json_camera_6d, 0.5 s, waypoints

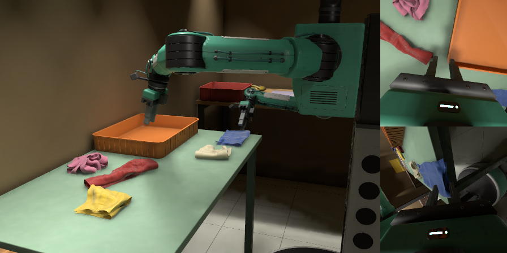R 252 -3 1817, -31 74 -60, 28 67 69, 29. L -151 -25 1372, -24 91 34, 37 -24 90, 30. Base. Camera 489, -1 -97 -26
{"right": {"position": [0.252, -0.003, 1.817], "rotation": [-0.910, -0.046, 0.411, 0.276, 0.673, 0.686], "gripper": 0.029}, "left": {"position": [-0.151, -0.025, 1.372], "rotation": [-0.897, -0.345, 0.277, 0.369, -0.239, 0.898], "gripper": 0.030}, "base": [0.000, 0.000, 0.000]}

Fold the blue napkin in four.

{"right": {"position": [0.256, 0.008, 1.831], "rotation": [-0.907, -0.041, 0.419, 0.283, 0.676, 0.680], "gripper": 0.044}, "left": {"position": [-0.151, -0.025, 1.372], "rotation": [-0.897, -0.344, 0.277, 0.369, -0.240, 0.898], "gripper": 0.030}, "base": [0.000, 0.000, 0.000]}
